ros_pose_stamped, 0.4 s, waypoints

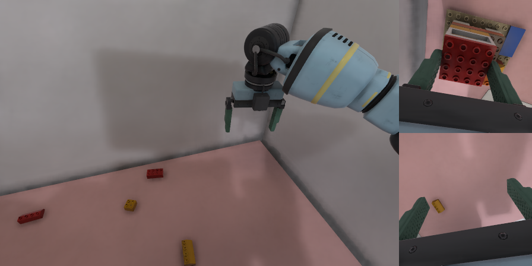R 587 -155 314, 0 0 -100, 0 -100 0, 110. L 357 751 119, 0 1 -100, 26 -97 -1, 63. Base. Camera 172 -6 635, 77 -3 -63, -3 -100 0
right_pose: {position: {x: 0.5867, y: -0.1555, z: 0.3139}, orientation: {x: -1.000, y: 0.000, z: 0.002, w: 0.001}}
right_gripper: {position: 0.1100}
left_pose: {position: {x: 0.3569, y: 0.7510, z: 0.1190}, orientation: {x: -0.991, y: -0.132, z: 0.001, w: 0.004}}
left_gripper: {position: 0.0633}
base: {forward: 0.0000, left: 0.0000, turn_left: 0.000}

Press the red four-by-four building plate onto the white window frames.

right_pose: {position: {x: 0.5877, y: -0.1538, z: 0.3148}, orientation: {x: -1.000, y: 0.000, z: 0.000, w: 0.000}}
left_pose: {position: {x: 0.3569, y: 0.7490, z: 0.1170}, orientation: {x: -0.992, y: -0.130, z: -0.003, w: -0.002}}
left_gripper: {position: 0.0530}
base: {forward: -0.0001, left: -0.0001, turn_left: -0.001}
